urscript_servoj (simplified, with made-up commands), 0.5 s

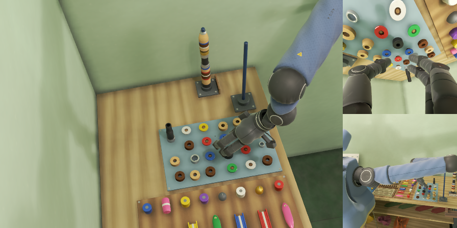R joints -38 104 28 137 -68 -35 97, 599 -527 80, 51 -26 -82, 65 74 17, 43, tips 0 -34 177, 15 31 178, -15 31 178. Torso joints 570. Base. Camera 696 201 1220, 5 -60 -80, -99 6 -11
servoj([-0.6613, 1.8208, 0.4803, 2.3917, -1.1947, -0.6104, 1.6972])
rq_move(183)
set_thumb([0.000, -0.034, 0.177])
set_index([0.015, 0.031, 0.178])
set_middle([-0.015, 0.031, 0.178])
set_torso([0.570])
set_base([0.000, 0.000, 0.0000])

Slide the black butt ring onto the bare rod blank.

servoj([-0.7069, 1.8323, 0.4659, 2.3838, -1.1452, -0.6490, 1.6865])
set_index([0.015, 0.032, 0.177])
set_middle([-0.015, 0.032, 0.177])
set_base([0.000, 0.000, -0.0003])
